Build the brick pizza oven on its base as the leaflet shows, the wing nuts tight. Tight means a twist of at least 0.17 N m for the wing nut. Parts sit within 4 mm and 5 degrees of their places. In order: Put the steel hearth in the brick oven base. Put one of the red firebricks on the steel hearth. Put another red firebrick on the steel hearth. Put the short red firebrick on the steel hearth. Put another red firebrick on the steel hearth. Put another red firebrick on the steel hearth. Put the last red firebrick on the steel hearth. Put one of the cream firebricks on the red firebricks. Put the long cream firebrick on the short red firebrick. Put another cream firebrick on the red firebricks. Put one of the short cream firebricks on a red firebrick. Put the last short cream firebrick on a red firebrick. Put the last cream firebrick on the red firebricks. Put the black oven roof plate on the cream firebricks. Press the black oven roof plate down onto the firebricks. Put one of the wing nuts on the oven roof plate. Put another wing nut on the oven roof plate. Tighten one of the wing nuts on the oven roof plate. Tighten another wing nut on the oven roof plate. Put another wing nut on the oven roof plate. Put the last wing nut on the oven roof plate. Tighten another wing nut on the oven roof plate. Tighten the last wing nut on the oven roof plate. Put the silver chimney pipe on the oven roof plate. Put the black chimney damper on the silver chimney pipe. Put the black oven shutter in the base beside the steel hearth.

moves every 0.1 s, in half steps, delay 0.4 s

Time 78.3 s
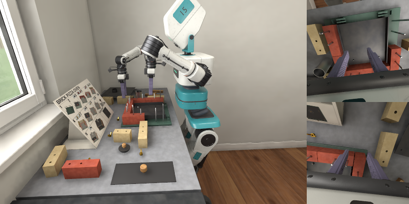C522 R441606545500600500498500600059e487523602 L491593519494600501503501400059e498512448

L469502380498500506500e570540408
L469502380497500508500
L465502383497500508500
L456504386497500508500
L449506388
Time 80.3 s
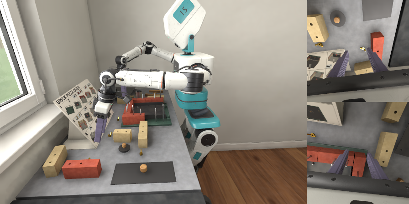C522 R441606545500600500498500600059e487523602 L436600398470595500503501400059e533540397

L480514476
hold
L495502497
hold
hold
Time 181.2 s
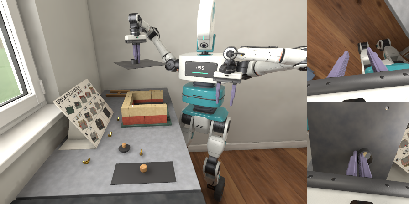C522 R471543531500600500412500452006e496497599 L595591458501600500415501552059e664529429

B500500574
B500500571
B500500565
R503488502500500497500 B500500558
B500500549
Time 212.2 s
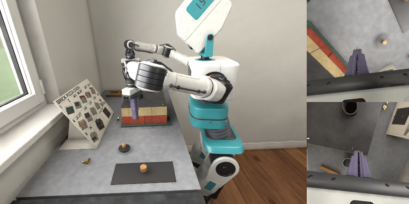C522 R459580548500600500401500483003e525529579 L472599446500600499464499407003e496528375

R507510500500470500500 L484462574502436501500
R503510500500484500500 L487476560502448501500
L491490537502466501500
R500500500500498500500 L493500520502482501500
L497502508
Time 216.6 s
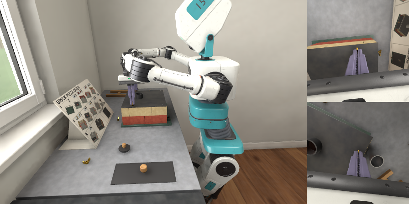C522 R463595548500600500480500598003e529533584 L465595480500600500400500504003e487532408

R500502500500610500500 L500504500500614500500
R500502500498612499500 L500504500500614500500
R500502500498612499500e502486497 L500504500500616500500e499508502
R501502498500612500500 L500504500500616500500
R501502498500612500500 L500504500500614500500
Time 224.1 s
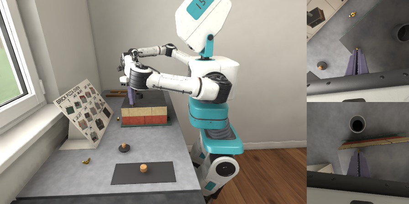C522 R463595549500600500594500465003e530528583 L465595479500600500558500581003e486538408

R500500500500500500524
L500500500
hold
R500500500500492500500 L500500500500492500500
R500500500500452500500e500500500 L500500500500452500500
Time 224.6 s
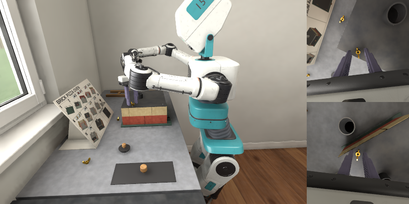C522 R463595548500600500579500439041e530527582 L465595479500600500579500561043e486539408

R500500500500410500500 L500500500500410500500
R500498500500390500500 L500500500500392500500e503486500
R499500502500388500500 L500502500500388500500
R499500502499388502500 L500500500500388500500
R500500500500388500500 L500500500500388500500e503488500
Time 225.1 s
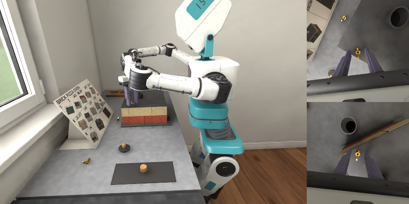C522 R463595548500600500588500453044e530527582 L465595479500600500569500573044e486538408

R500500500500388500500 L500500500500388500500
R500500500500386500500e497506500 L500500500500388500500
R500500500500386500500 L500500500500388500500
R500500500499388502500 L500500500499388502500e504484501
R500502500499388502500 L500500500500388500500
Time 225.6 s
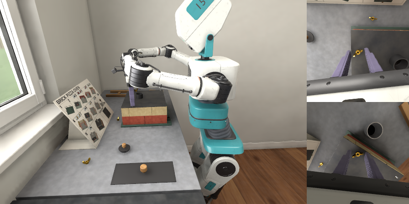C522 R463595548500600500585500553044e530531583 L465595479500600500471500596044e486535408

R500500500500388500500 L502500501500388500500
R500500500500388500500e498502499 L500500500500386500500e504484501
R500500500500388500500 L500500500500386500500
R500500500500388500500 L500498500500388500500
R500500500500388500500 L500500500500388500500e506482502
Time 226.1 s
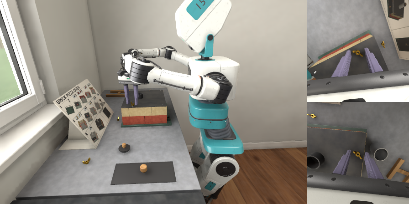C522 R463595548500600500493500600044e529533584 L465595479500600500402500520044e487532408

R500500500500388500500 L500500500500388500500
R500500500500388500500 L500500500500388500500
R500500500500388500500e500504500 L500500500500388500500e506482502
R500500500500388500500 L500500500502388501500
R500500500500386500500 L500500500502388501500e509478501
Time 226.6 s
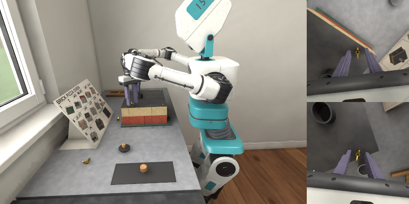C522 R463595548500600500409500542044e529535584 L465595479500600500436500423044e488528408

R500500500500386500500 L500500500501388498500
R500500500500388500500 L500498500501388498500
R500500500500388500500e500502500 L500500500500388500500e510476507
R500500500500388500500 L500500500500388500500
R500500500500396500460 L500500500500394500460
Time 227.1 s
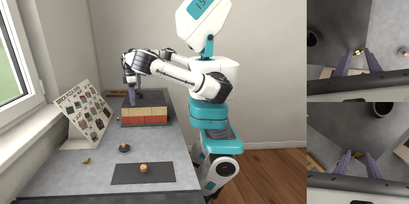C522 R463595548500600500420500440044e529537585 L465595479499600500537500407044e490523409

R500502500502436501460 L500500500500434500460
R500500500502478501460 L499500502500478500460
R500500500500496500469 L500500500
hold
L500500500500500500475
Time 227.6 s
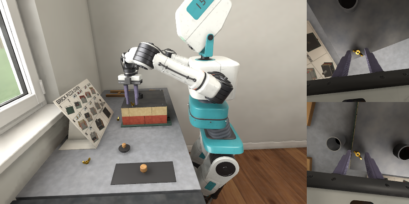C522 R463595548500600499513499401044e528539585 L465595479500600500599500486044e493518411

hold
hold
hold
hold
R498500499500548500500 L498500499500548500500e500504497
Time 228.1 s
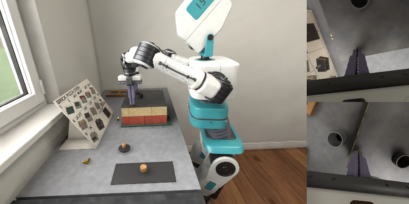C522 R463595548500600500523500403003e528539585 L465595480500600500600500496003e493518411

R498500499500596500500 L498500499500596500500
R498500499500612500500e501490498 L498500499500612500500
R500500500500612500500 L498500499500612500500
R500500500500612500500 L500500500500612500500e492518494
R500500500500612500500 L498500499500612500500
R500500500500612500500 L498500499500612500500e493518493
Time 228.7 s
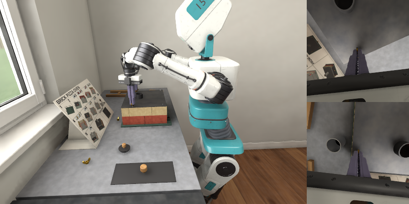C522 R463595548500600500487500401003e528539585 L465595480500600500592500461003e492519410

R500500500500612500500 L498500499500612500500
R500500500500614500500e503488500 L498500499500612500500e494516498
R500500500500614500500 L498500499500612500500
R500500500500612500500 L498500499500612500500
R500500500500612500500 L500500500500612500500e494514501
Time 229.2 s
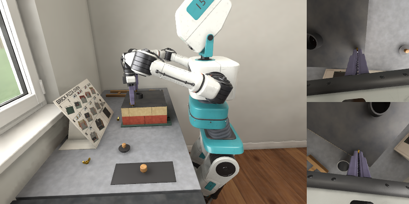C522 R463595548500600500407500464003e529537584 L465595479500600500510500401003e490525409

R500500500500612500500 L500500500500614500500
R500500500500612500500 L500500500500614500500
R500500500500612500500e504488498 L500500500500612500500e496512502
R500500500500612500500 L500500500499612502500
R500500500500614500500 L500500500499612502500e498508503
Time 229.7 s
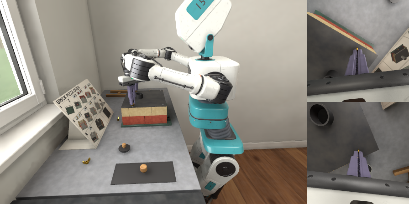C522 R463595548500600500424500565003e529535584 L465595479500600500418500443003e488530408

R500500500500614500500 L500500500500612500500
R501500498500612500500 L500500500500612500500
R501500498500612500500 L500500500500614500500e498508503
R501500498500612500500 L500500500500614500500
R501500498500612500500e501484496 L500500500500612500500
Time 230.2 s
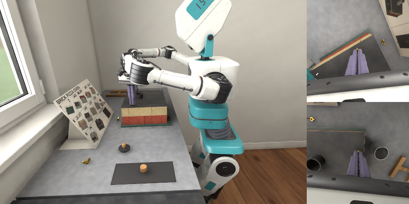C522 R463595548500600500521500598003e529532584 L465595479500600500411500546003e487533408

R501500498500612500500 L500500500500612500500
R501500498500612500500 L500500500500612500500e499508502
R501500498501612498500 L500500500500612500500
R500500500501604498540 L500500500500606500540
R500500500500566500540 L500500500500566500540
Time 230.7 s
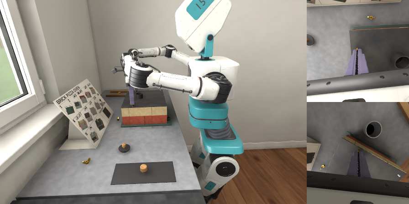C522 R463595549500600500596500528003e530530583 L465595479500600500498500600003e486537408

R500500500500524500540 L500500500500522500540
R498500499500504500540 L500500500500502500540e501492498
R498500499500500500540 L500500500500500500526
hold
hold
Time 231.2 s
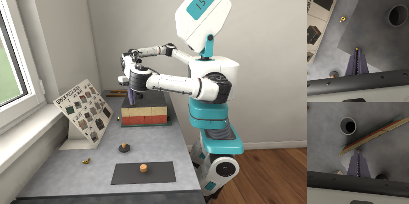C522 R463595549500600500581500441003e531527583 L465595480500600500579500562003e486539408

hold
R502500501500490500500 L500500500500492500500
R502500501500452500500 L500500500500452500500
R500500500500410500500e497506500 L500500500500410500500
R500500500500392500500 L500500500500390500500
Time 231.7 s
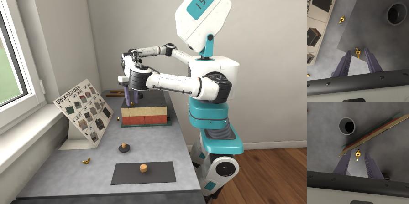C522 R463595548500600500579500439044e530527583 L465595480500600500580500561044e486538408

R500500500500388500500 L498500499500388500500e503488495
R500500500500386500500 L500502500500388500500
R500500500500386500500 L500500500500386500500
R500500500500388500500e499504502 L500500500500388500500e503486500
R500500500500388500500 L500500500500388500500
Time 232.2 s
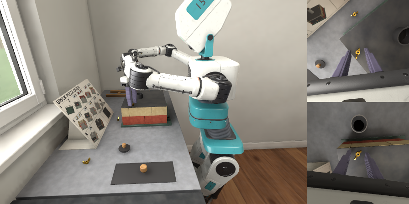C522 R463595548500600500600500492044e530529583 L465595480500600500534500594044e486538408

R500500500500388500500 L500500500500388500500
R500502500500388500500 L500500500500388500500e504484501
R498500499500388500500 L500498500500388500500
R500498500500388500500 L503498500500388500500
R500500500500388500500e499506502 L500500500500388500500
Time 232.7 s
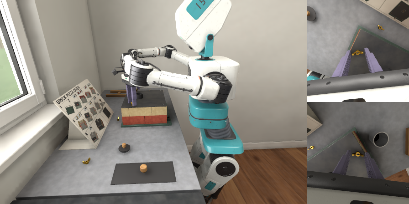C522 R463595548500600500554500584044e529531584 L465595479500600500433500575044e486535408

R500502500500388500500 L498502499500386500500
R500500500500388500500 L500500500500386500500e505482503
R500500500498388499500 L500500500500388500500
R500500500498386499500 L500498500500388500500e506484502
R500500500500388500500e502502501 L500500500501388498500
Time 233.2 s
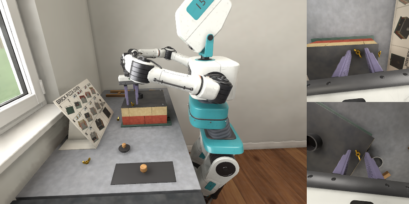C522 R463595548500600500452500588044e529534584 L465595479500600500403500477044e487531408

R500500500500388500500 L500500500500388500500
R500500500500388500500 L500500500500388500500e508480503
R499500502500388500500 L500500500500388500500
R500500500500388500500 L500500500500388500500e509478504
R500502500500388500500 L500500500500388500500
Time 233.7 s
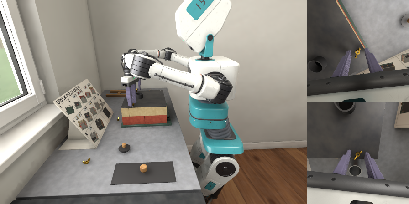C522 R463595548500600500400500500044e529536584 L465595479500600500474500403044e489527408

R500500500500386500500 L500500500502388501500
R500500500500386500500e500500500 L500500500502388501500e510478502
R500500500500396500460 L502500501500396500460
R500498500500436500460 L502498501500434500460
R500500500500478500460 L500500500500478500460
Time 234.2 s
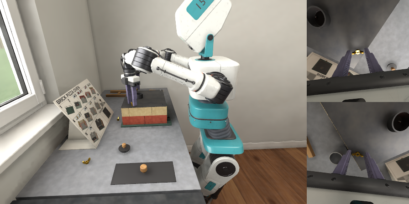C522 R463595548500600500452500412044e528538585 L465595479500600499572500431044e491522410

R500500500500498500468
L500500500500500500469
hold
hold
hold
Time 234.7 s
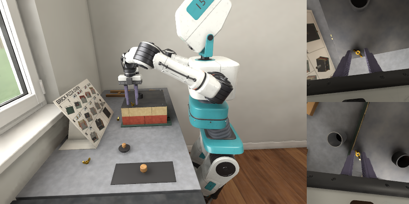C522 R463595548500600499523500403010e528539585 L465595480500600500600500496031e493518411

R500500500500546500500 L500500500500548500500e497506498
R500500500500594500500 L500500500500596500500
R500502500500612500500 L500500500500612500500
R500502500500612500500 L500500500500612500500e492518494
R500502500500612500500 L500500500500612500500
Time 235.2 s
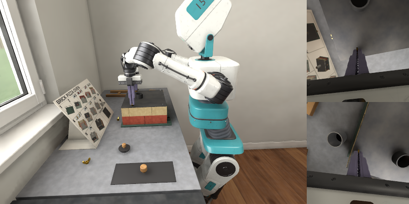C522 R463595548500600499522500402003e528539585 L465595479500600500600500496003e493518411

R500502500500612500500e501490498 L500500500500612500500
R500502500500612500500 L500500500498612499500
R500502500500614500500 L500502500498612499500e493516503
R500502500500614500500 L500502500500612500500
R500502500500612500500 L500502500500612500500
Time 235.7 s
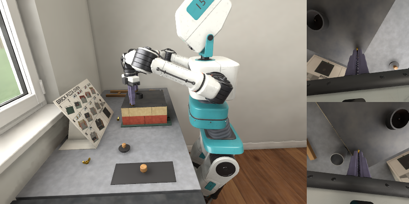C522 R463595548500600500430500428003e529538585 L465595479499600500550500414003e490523409

R500502500500612500500e501490498 L500502500498612499500e496516499
R500502500500612500500 L500502500498614499500
R500502500500612500500 L500502500498614499500
R500502500500612500500 L500502500498612499500e497514498
R500502500500612500500 L500502500498612499500
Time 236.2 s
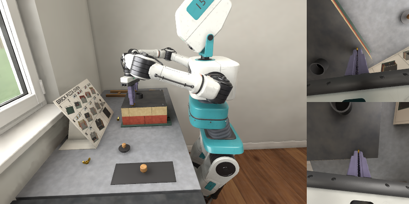C522 R463595549500600500404500527003e529536584 L465595480500600500449500414003e488529408

R500502500500614500500 L500502500498612499500e498510499
R500502500500614500500 L498502499500612500500
R500502500500612500500e502486497 L498502499500612500500
R500502500500612500500 L498502499499612502500
R500502500500612500500 L498502499500614500500e498508503
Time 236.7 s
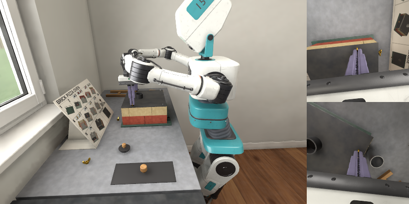C522 R463595548500600500478500597003e529534584 L465596480500600500400500505003e487533408

R500502500500612500500 L498502499500614500500
R500502500500612500500 L498502499500612500500
R500502500501612498500 L498502499500612500500e498508499
R500502500500612500500 L498502499500612500500
R500502500500614500500e503484495 L498502499500612500500
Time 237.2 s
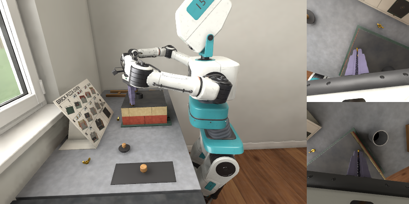C522 R463595548500600500575500566003e530531584 L465596480500600500457500590003e486536408

R500502500500606500540 L500502500500604500540
R500502500498564499540 L500502500500566500540
R500502500498522499540 L500502500500524500540
R500502500500504500540 L500500500500502500531
R500500500500500500520
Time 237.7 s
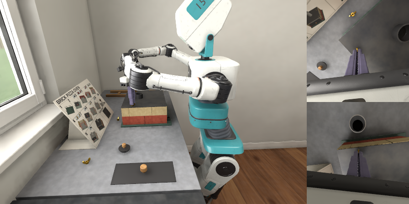C522 R463595548499600500594501465003e530528583 L465596479500600500558500581003e486539408

hold
R500498500500492500500 L499500502500492500500e502490497
R500500500500454500500 L499500502500456500500
R500500500500414500500 L500500500500416500500
R500500500500396500500 L500500500500396500500
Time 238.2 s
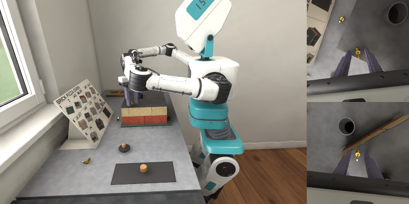C522 R463596548500600500579500439043e530527582 L465596479500600500579500561044e485540408

R498500499500394500500 L500500500500394500500e502490497
R500500500500394500500 L500500500500394500500
R500500500499394502500 L500500500499394502500
R500500500499394502500e500506503 L500500500499392502500e503488500
R500500500500392500500 L500500500500394500500
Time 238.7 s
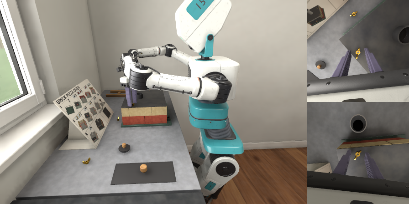C522 R463596548500600500599500489044e530529583 L465596479500600500537500593044e486538408

R500500500500392500500 L500500500500394500500e504486498
R500500500500394500500 L500500500500394500500
R500500500500394500500 L502500501500394500500
R500500500500402500460 L500500500500400500460e504488498
R500500500500440500460 L498500499500438500460
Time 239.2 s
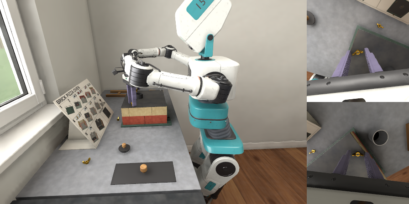C522 R463596548500600500561500579044e530531584 L465596480500600500440500580044e486535408

R500500500500478500460 L500500500500480500460
R500500500500496500464 L500500500500498500500
hold
L500500500500500500475
hold
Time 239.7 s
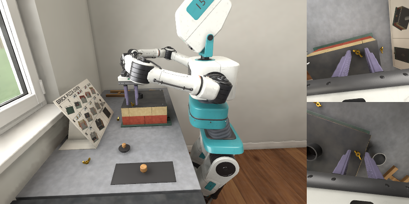C522 R463596548500600500479500598036e529534584 L465596479500600500400500505044e487532408

hold
R498500499500506500500 L500502500500504500500
R498500499500532500500 L500502500500530500500
R498500499500558500500e501492498 L500502500500556500500
R500500500500570500500 L500502500500568500500
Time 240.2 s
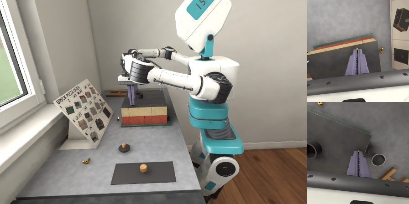C522 R463596548500600500477500597003e529534584 L465596479500600500400500504003e487532408

R500500500500574500500 L500502500500570500500
R500500500500574500500 L500502500500570500500e499504502
R500500500500572500500 L500502500500570500500
R500500500500572500500e502486497 L500502500500570500500
R500500500500572500500 L500502500500570500500
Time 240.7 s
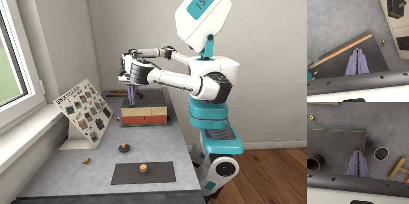C522 R463596548501600500515500599003e529533584 L465596479500600500408500539003e487534408

R500500500500564500500 L500502500500562500500
R500500500500556500500 L500502500500556500500
R500500500500554500500 L500502500500552500500
R500500500500552500500 L500502500500552500500e500500500
R500500500501552498500 L500502500500554500500
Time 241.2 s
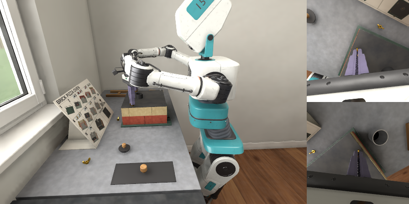C522 R463596548500600499574500567003e530531583 L465596479500600500451500587003e486536408

R500500500501554498500 L500502500500554500500
R500500500500554500500 L500502500498554499500
R500500500500550500500 L500502500498550499500
R500500500501534498500 L500502500500534500500
hold
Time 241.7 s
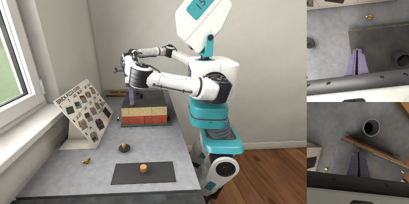C522 R463596548500600499597500524003e530530583 L465596479500600500498500600003e486537408

hold
R500500500500506500517 L500502500500504500517
hold
hold
hold
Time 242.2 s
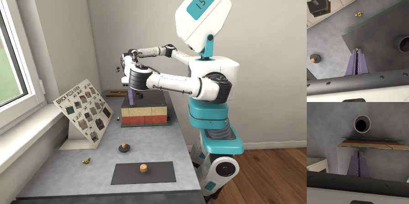C522 R463596548500600499600500493003e530529583 L465596479500600500529500596003e486538408

hold
hold
hold
hold
L498488499
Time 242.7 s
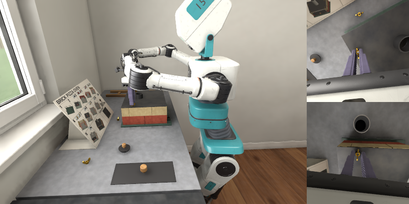C522 R463596548500600499600500491020e530529583 L465596479500600500529500596020e486538408

R500498500 L498476496500496500491
R498490499 L495468489500484500500e505478493
R497480493500500500491 L489468480500472500500e505476489
R489472480 L483472468500456500500e505482479
R481468465 L478480458500440500500e504488471
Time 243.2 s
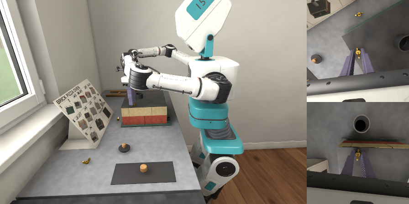C522 R463596548500600499600500490020e530529583 L465594479500600500530500595020e486538408

R469470439 L475488453500432500500e504490466
R459474422 L474494450500428500500e505494462
R451484409 L473496449500426500500e505494465
R449492403502502501500 L473496449498426499500
R449494398 L474496450500426500500
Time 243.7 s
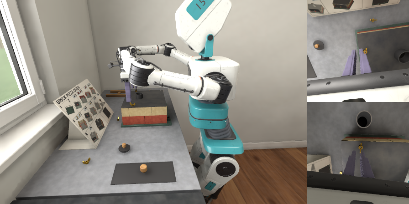C522 R460589543500600499600500490011e527527579 L461587471500600500490500600011e487533403

R447494399 L474496450500426500500
R449498403 L474496450500426500500
R451508409499502502500 L473496449500426500500e508488474
R461526426 L474496450498428499500
R470548445 L473494452500428500500
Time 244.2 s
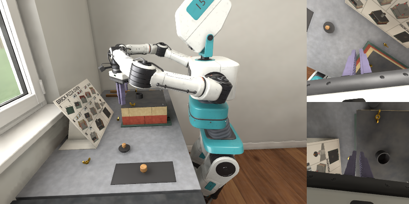C522 R447585516501600500599499489011e513524557 L453586457500600500428500569011e489532393

R479574468 L473498452500426500500
R489592485 L474504450500426500500
R495592497 L474512450497426500500e508500479
R499578502 L474518450497426500500e507500480
R500556500 L473522452500426500500e508504479
